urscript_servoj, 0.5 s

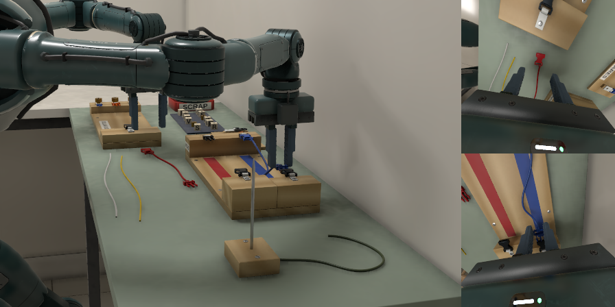R joints 88 27 -89 76 -92 89 -40, 550 -136 870, 2 0 -100, 100 -1 2, 21. L joints 94 56 -95 126 91 -87 168, 363 200 873, 0 -1 -100, 99 15 0, 52. Torso joints 310. Base. Camera 120 -1278 1222, 27 92 -27, 96 -28 2
servoj([1.5437, 0.4674, -1.5486, 1.3293, -1.6095, 1.5602, -0.6997]) # right
rq_move(207) # right
servoj([1.6393, 0.9766, -1.6628, 2.1923, 1.5848, -1.5153, 2.9353]) # left
rq_move(134) # left
set_torso([0.310])
set_base([0.000, 0.000, 0.0000])

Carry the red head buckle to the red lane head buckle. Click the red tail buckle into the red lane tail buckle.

servoj([1.5437, 0.4842, -1.5476, 1.3369, -1.6093, 1.5610, -0.7083]) # right
rq_move(254) # right
set_base([0.000, 0.000, 0.0005])
